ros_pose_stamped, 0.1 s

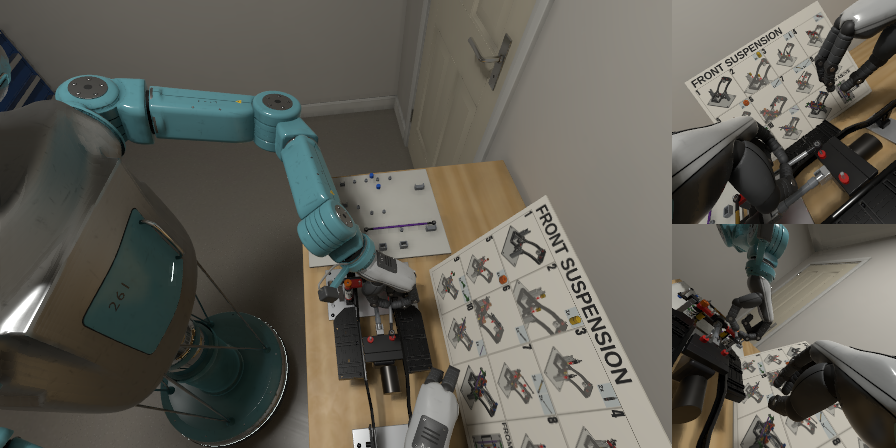R 631 -144 145, 35 45 -82, 29 79 55, 12, tips 15 33 124, 21 60 125, 4 60 125. L 566 -3 115, 1 -22 -98, -100 -5 0, 0, tips 17 -38 106, 19 -54 108, 6 -44 66. Base. Camera 507 -228 732, -7 55 -83, 100 4 -6
right_pose: {position: {x: 0.6309, y: -0.1445, z: 0.1451}, orientation: {x: 0.191, y: 0.936, z: 0.265, w: 0.132}}
right_gripper: {position: 0.0121}
right_thumb: {thumb_x: 0.0148, thumb_y: 0.0328, thumb_z: 0.1243}
right_index: {index_x: 0.0215, index_y: 0.0597, index_z: 0.1251}
right_middle: {middle_x: 0.0041, middle_y: 0.0601, middle_z: 0.1250}
left_pose: {position: {x: 0.5663, y: -0.0029, z: 0.1146}, orientation: {x: 0.721, y: -0.684, z: 0.080, w: 0.076}}
left_gripper: {position: 0.0000}
left_thumb: {thumb_x: 0.0175, thumb_y: -0.0378, thumb_z: 0.1062}
left_index: {index_x: 0.0193, index_y: -0.0536, index_z: 0.1079}
left_middle: {middle_x: 0.0064, middle_y: -0.0438, middle_z: 0.0661}
base: {forward: 0.0000, left: 0.0000, turn_left: 0.000}

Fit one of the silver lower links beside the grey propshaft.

right_gripper: {position: 0.0119}
right_thumb: {thumb_x: 0.0150, thumb_y: 0.0329, thumb_z: 0.1238}
right_index: {index_x: 0.0215, index_y: 0.0599, index_z: 0.1252}
right_middle: {middle_x: 0.0041, middle_y: 0.0603, middle_z: 0.1251}
left_pose: {position: {x: 0.5653, y: -0.0031, z: 0.1133}, orientation: {x: 0.733, y: -0.674, z: 0.066, w: 0.059}}
left_thumb: {thumb_x: 0.0176, thumb_y: -0.0401, thumb_z: 0.1052}
left_index: {index_x: 0.0198, index_y: -0.0507, index_z: 0.1061}
left_middle: {middle_x: 0.0063, middle_y: -0.0438, middle_z: 0.0669}
base: {forward: -0.0001, left: 0.0000, turn_left: 0.000}
